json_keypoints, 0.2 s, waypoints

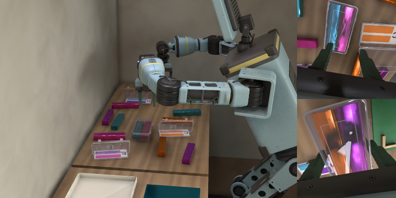R 613 -393 92, -1 -1 -100, -99 -16 1, 87. L 546 115 159, -1 1 -100, -99 -17 1, 55. Base. Camera -27 1970 950, 27 -89 -37, -96 -29 0
{"right": {"points": [614.2, -392.2, 211.6, 665.5, -384.1, 90.9, 560.2, -401.5, 92.2]}, "left": {"points": [547.4, 113.9, 278.5, 509.6, 108.4, 158.8, 583.2, 121.2, 158.3]}, "base": [0.0, 0.0, 0.000]}

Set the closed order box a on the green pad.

{"right": {"points": [575.6, -408.2, 211.5, 625.7, -400.1, 90.9, 522.6, -417.1, 92.2]}, "left": {"points": [547.0, 113.8, 278.8, 509.3, 108.3, 159.0, 582.8, 121.1, 158.5]}}
